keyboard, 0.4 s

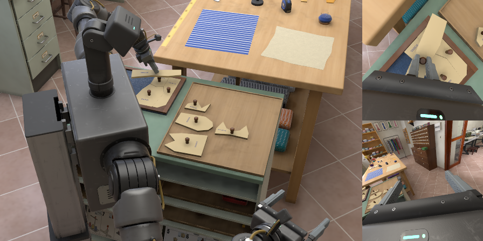R 275 839 672, 70 14 70, 71 -1 -71, 110. L -120 1197 1780, 41 91 8, 21 0 -98, 17. Base. Camera 2087, 0 65 76, 100 0 0

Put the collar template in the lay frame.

L> a87 f3 w53 e13 x16
